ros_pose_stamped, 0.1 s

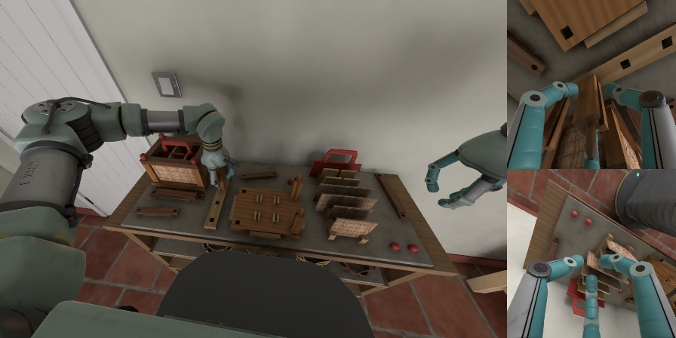R 375 -376 266, 0 0 -100, 0 100 0, 26, tips 0 -21 146, 18 10 146, -18 10 146. L 503 190 91, 0 0 -100, -100 -1 0, 43, tips 0 30 147, 25 -15 146, -26 -15 147. Base. Camera 106 10 568, 69 9 -72, 13 -99 0
right_pose: {position: {x: 0.3749, y: -0.3760, z: 0.2658}, orientation: {x: -0.001, y: -1.000, z: -0.001, w: 0.001}}
right_gripper: {position: 0.0259}
right_thumb: {thumb_x: 0.0000, thumb_y: -0.0210, thumb_z: 0.1463}
right_index: {index_x: 0.0182, index_y: 0.0105, index_z: 0.1461}
right_middle: {middle_x: -0.0182, middle_y: 0.0105, middle_z: 0.1461}
left_pose: {position: {x: 0.5033, y: 0.1902, z: 0.0912}, orientation: {x: 0.710, y: -0.704, z: -0.001, w: 0.000}}
left_gripper: {position: 0.0432}
left_thumb: {thumb_x: 0.0000, thumb_y: 0.0299, thumb_z: 0.1467}
left_index: {index_x: 0.0255, index_y: -0.0146, index_z: 0.1463}
left_middle: {middle_x: -0.0255, middle_y: -0.0148, middle_z: 0.1466}
base: {forward: 0.0000, left: 0.0000, turn_left: 0.000}

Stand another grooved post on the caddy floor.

right_pose: {position: {x: 0.3749, y: -0.3759, z: 0.2658}, orientation: {x: -0.001, y: -1.000, z: -0.001, w: 0.002}}
right_gripper: {position: 0.0264}
right_thumb: {thumb_x: 0.0000, thumb_y: -0.0210, thumb_z: 0.1459}
right_index: {index_x: 0.0184, index_y: 0.0108, index_z: 0.1462}
right_middle: {middle_x: -0.0184, middle_y: 0.0108, middle_z: 0.1462}
left_pose: {position: {x: 0.5031, y: 0.1902, z: 0.0910}, orientation: {x: 0.710, y: -0.704, z: 0.000, w: 0.000}}
left_gripper: {position: 0.0419}
left_thumb: {thumb_x: 0.0000, thumb_y: 0.0275, thumb_z: 0.1467}
left_index: {index_x: 0.0235, index_y: -0.0135, index_z: 0.1463}
left_middle: {middle_x: -0.0236, middle_y: -0.0138, middle_z: 0.1465}
base: {forward: 0.0001, left: 0.0000, turn_left: 0.000}
